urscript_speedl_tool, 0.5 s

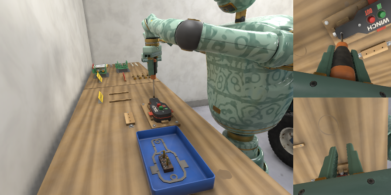R 22 227 1005, 1 100 0, 98 -1 21, 18. L 25 175 816, 0 100 -1, -46 -1 -89, 29. Base. Camera 375, -2 35 93, 100 5 0

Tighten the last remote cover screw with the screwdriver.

speedl(in_tool([0.000, 0.000, 0.000, 0.00, 0.00, 0.00]), a=5) # right
rq_move(213) # right
speedl(in_tool([-0.003, -0.004, -0.002, 0.00, 0.00, -2.15]), a=5) # left
rq_move(255) # left
set_base([0.000, 0.000, 0.000])
